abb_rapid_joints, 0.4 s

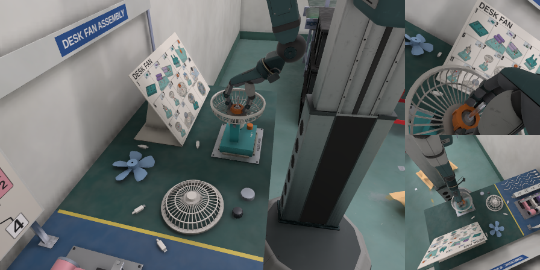R joints 99 71 129 -61 14, 23 -377 153, 13 -11 -99, -35 -94 6, 35, tips 13 22 124, 21 70 125, 4 72 125. Torso joints 939. Base. Camera 728 -350 608, -76 -16 -63, -17 98 -4
MoveAbsJ [99.0,71.3,128.8,-61.3,14.0], vmax, fine, tool0;
g_MoveTo 34.6;
Set_thumb [13.3,21.7,124.1];
Set_index [21.2,70.1,125.0];
Set_middle [3.7,72.4,125.2];
Set_torso [938.6];
Set_base [0.0,0.0,0.0];

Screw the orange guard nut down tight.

MoveAbsJ [101.3,84.1,127.2,-87.4,44.6], vmax, fine, tool0;
g_MoveTo 18.8;
Set_thumb [17.5,34.7,122.1];
Set_index [21.0,63.3,123.4];
Set_middle [3.9,65.4,123.5];
